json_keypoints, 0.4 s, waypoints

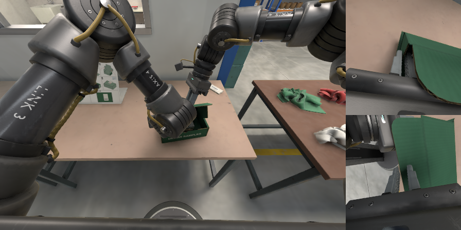R 497 -55 257, -28 29 -92, 95 21 -22, 18. L 513 63 161, 70 15 -70, 24 -97 3, 9. Base. Head 1 48. Camera 129 1 606, 67 1 -74, 2 -100 0
{"right": {"points": [529.8, -89.6, 367.4, 478.7, -59.0, 261.5, 514.8, -51.0, 253.2]}, "left": {"points": [428.8, 44.5, 244.5, 516.0, 48.8, 160.9, 509.1, 76.7, 160.2]}, "base": [0.0, 0.0, 0.000], "head": [0.016, 0.839]}

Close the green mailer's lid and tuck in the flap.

{"right": {"points": [531.0, -89.6, 365.4, 479.5, -59.0, 259.7, 515.6, -51.0, 251.2]}, "left": {"points": [429.5, 44.2, 246.1, 517.9, 40.3, 161.9, 506.7, 84.9, 160.6]}, "base": [-0.2, 0.0, -0.001]}
